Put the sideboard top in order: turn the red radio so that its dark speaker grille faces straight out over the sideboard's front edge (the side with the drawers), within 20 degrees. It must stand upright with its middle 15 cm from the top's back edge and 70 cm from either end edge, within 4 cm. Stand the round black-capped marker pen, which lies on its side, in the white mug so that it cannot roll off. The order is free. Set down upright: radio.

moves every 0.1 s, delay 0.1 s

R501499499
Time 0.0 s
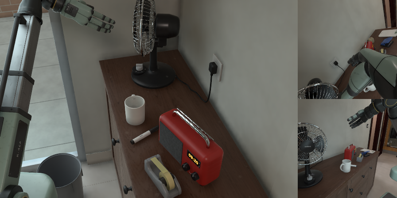C540 R456641531557553563567515427096t515488623i521606624m504606625r487607622e405627496

R506500490498497501500t500503501i500497501m500496500r500496500
R513502476495493502500t500507501i500493501m500493500r500493500
R522504460492489503500t500510501i500490501m500490500r500490500
R527505452490485502500t500511500i500490500m500489500r500490500
R528507451489483502500t500510500i500490500m500489500r500489500
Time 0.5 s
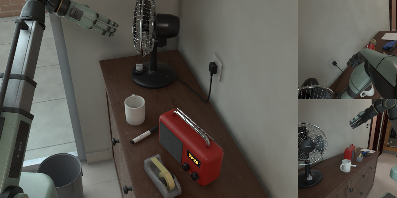C540 R461643522550558564573512433085t515497624i521596626m504598625r488598622e409627488

R528507452488482501500t500511500i500490500m500489500r500489500
R528508455487482499500t500511500i500489500m500489500r500489500
R528509457487482498500t500511500i500489500m500489500r500490500
R528510460487482497500t500505500i500494500m500493500r500494500
R527511462487483496500t501512499i500494499m500497499r500495500
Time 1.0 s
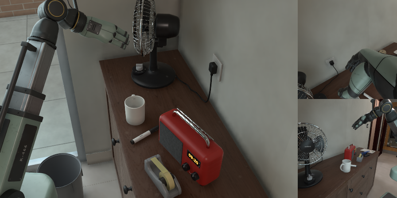C540 R472647502531571564590500455052t515513624i521580626m504580625r488581622e423629464

R528512464487483495500t500499500i500499500m500499500r500499500
R527513466487483495500t500501500i500497500m500497500r500496500
R528514468487484495500t500503500m500499500
R526514471487485494500t501521496i500489498m500495499
R526515472487486493500t500501500i500499500m500498500
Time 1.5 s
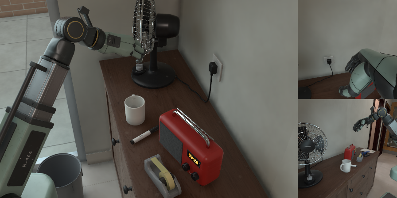C540 R484653487521581555598487482042t515519624i521575625m504577625r488576622e435634446

R527516473487485493500t499496501
R529517472487485493500t499490502m500501501
R530519472487484492500
R531520472487485492500
R532523473487484491500
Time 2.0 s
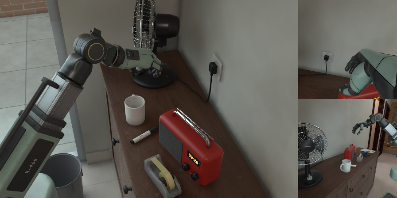C540 R495661476519588544597476507041t515519625i521575625m504575625r488575622e446640434

R534524473487485491500
R536527473487485491500
R537528474487486492500
R537529475488486492500
R536528476489488493500
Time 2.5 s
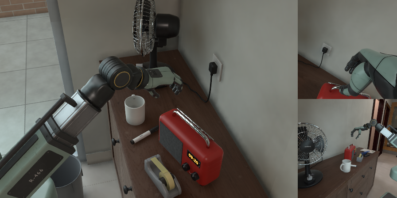C540 R512674463522593529587468538042t515519625i521575625m504575626r488575622e460649424

R533527478491490494500
R530524481492492495500
R526521484494494496500
R521516487496496497500
R512509492
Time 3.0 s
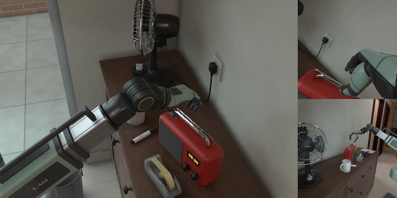C540 R526685454526594521577466554042t515519625i521575625m504575626r488575622e473658417

R505504496
R501500499499500500500
hold
hold
R501508501
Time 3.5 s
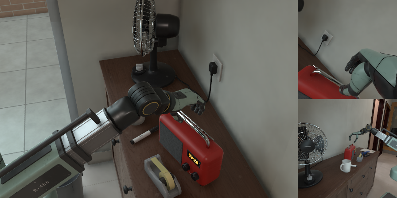C540 R529687453527594519576467555042t515519625i521575625m504575626r488575622e475660416

R501516503
R502522504
R504522504
R505520503
R505518503
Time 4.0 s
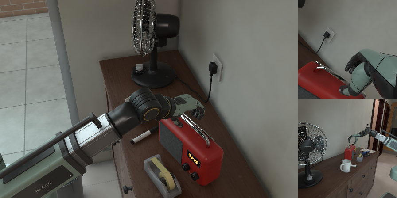C540 R529695455527594519576467555042t515519625i521575625m504575626r488575622e475665417

R504515502
R504512502
R503507501
R502503500
hold
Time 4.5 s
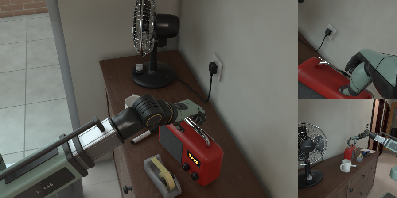C540 R531701456527594519576467555042t515519625i521575625m504575626r488575622e477670418

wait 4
R501499499
hold
hold
Rt500505500i500497500m500496500r500496500
Rt500507500i500495500m500495500r500495500
Ri500495500m500494500r500495500
Rt500505500i500495500m500494500r500495500
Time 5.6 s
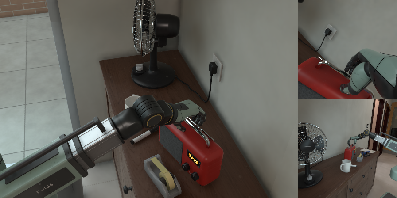C540 R531701456527594519576467555033t515524625i521571625m504571626r488571622e477670418

Rt500505500i500495500m500494500r500495500
Ri500495500m500494500r500495500
Rt500505500i500495500m500494500r500495500
Rt500505500i500495500m500494500r500495500
Rt500505500i500495500m500494500r500495500
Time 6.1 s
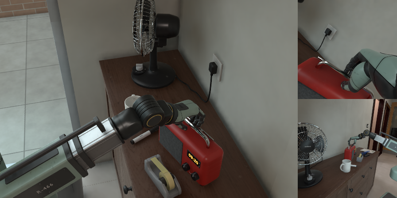C540 R531701456527594519576467555019t515530625i521564625m504563626r488565622e477670418

Rt500505500i500495500m500494500r500495500
Rt500505500i500495500m500494500r500495500
Rt500505500i500495500m500494500r500495500
Rt500505500i500494500m500499499r500497500
Rr500500499
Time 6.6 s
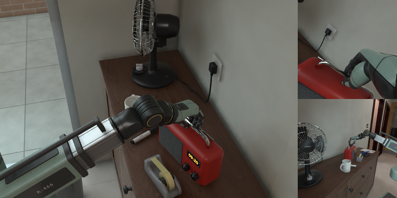C540 R531701456527594519576467555004t515537625i521557626m504554626r487557622e477670418

Rt501516494i499491496m500494497r500496498
R500499498t504531484i499482491m501488495r501494498
Rt506541474i498476486m501485492r501494497
Ri498478488m501488494r501494497
Rt505538476i496478488r501494498
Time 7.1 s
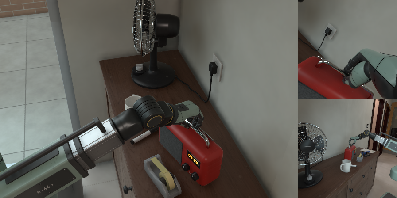C540 R531702456527594519576467555000t516542623i523553624m504551624r488555621e477671418

Rt505537478r500495498
R500493499i499476488
R500490499t505536478r500496498
R499485499
R499482499
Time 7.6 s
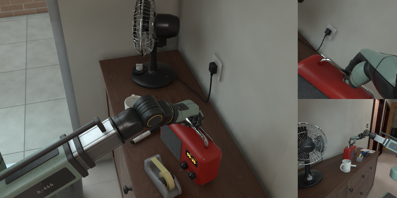C540 R531700456527594520576467555000t516543623i520554625m506550624r487554621e477670418

R499478498
R500478498
R500482498
hold
R499494499
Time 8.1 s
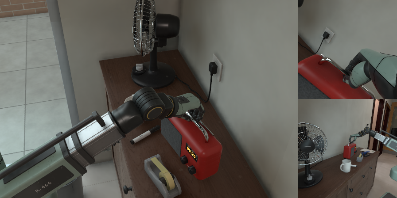C540 R531693456527594520577467555000t516543623i520554625m506550624r487554621e477665418

hold
hold
hold
R504496503500503499500
R508496508500505499500
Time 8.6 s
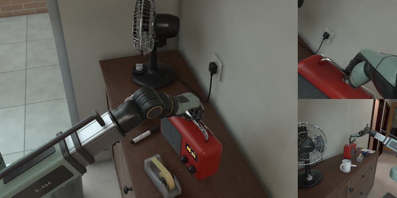C540 R531693456527594520577467555000t516543623i520554625m506550624r487554621e477664418

R513496514500509500500
R515496516500511500500
R516496517500513500500
R515497517500513499500
R514500516500513499500
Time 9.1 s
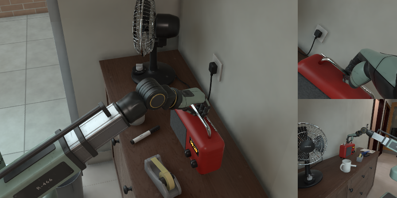C540 R537693462530594515584467543000t516543623i520554625m506550624r487554621e480664427

R512504513499511500500t504535478i499475486r501495498
R509508509499507500500
R505509505500504500500
R502509502
R500508500
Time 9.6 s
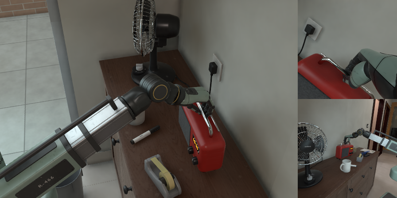C540 R542698468531594511589467531000t516543623i521553624m506550624r488553621e483667436

R500506499
R499504499
hold
hold
R500497498
